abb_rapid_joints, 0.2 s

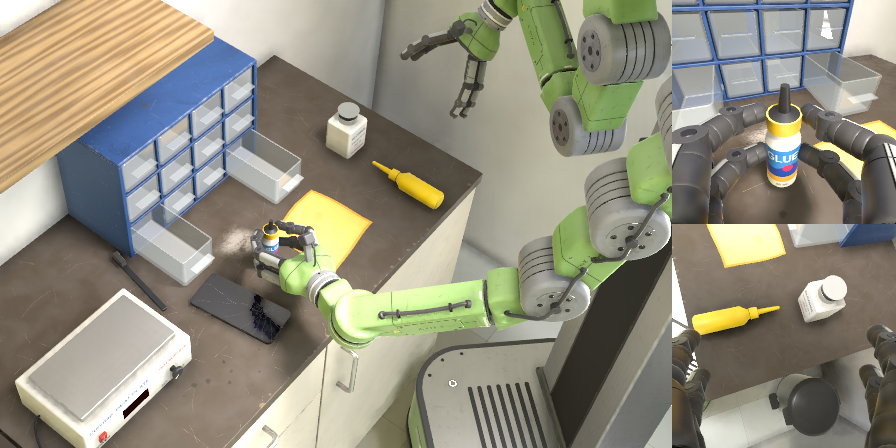R joints 84 -50 44 114 90 -139 38, 239 -356 190, 55 12 -83, 48 -85 20, 126, tips 18 -74 147, 18 74 147, -18 74 147, -18 -74 147. L joints -12 18 -11 60 106 -58 -3, 562 -98 84, 44 -87 -24, -90 -44 -2, 23, tips 19 19 146, 18 -20 146, -18 -20 146, -18 19 146. Torso joints 789. Camera 683 964 1405, -14 -63 -77, -99 13 7
T_ROB_R: MoveAbsJ [84.2,-50.5,44.3,114.4,89.8,-139.4,38.3], vmax, fine, tool0;
T_ROB_R: g_MoveTo 126.1;
T_ROB_R: Set_thumb [18.4,-73.8,146.7];
T_ROB_R: Set_index [18.4,73.6,146.7];
T_ROB_R: Set_middle [-18.4,73.6,146.7];
T_ROB_R: Set_ring [-18.4,-73.6,146.7];
T_ROB_L: MoveAbsJ [-11.7,18.2,-10.6,60.4,105.8,-57.9,-3.3], vmax, fine, tool0;
T_ROB_L: g_MoveTo 22.8;
T_ROB_L: Set_thumb [18.6,19.0,145.6];
T_ROB_L: Set_index [18.4,-19.8,145.8];
T_ROB_L: Set_middle [-18.4,-19.7,145.7];
T_ROB_L: Set_ring [-18.4,18.6,145.7];
Set_torso [788.8];

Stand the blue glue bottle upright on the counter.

T_ROB_R: MoveAbsJ [84.3,-50.5,44.3,114.4,89.9,-139.4,38.3], vmax, fine, tool0;
T_ROB_L: MoveAbsJ [-12.4,18.6,-11.1,58.8,110.0,-56.2,-6.5], vmax, fine, tool0;
T_ROB_L: g_MoveTo 7.9;
T_ROB_L: Set_thumb [18.4,-6.6,133.2];
T_ROB_L: Set_index [18.4,16.5,126.4];
T_ROB_L: Set_middle [-18.4,16.4,126.3];
T_ROB_L: Set_ring [-18.4,-16.5,126.4];
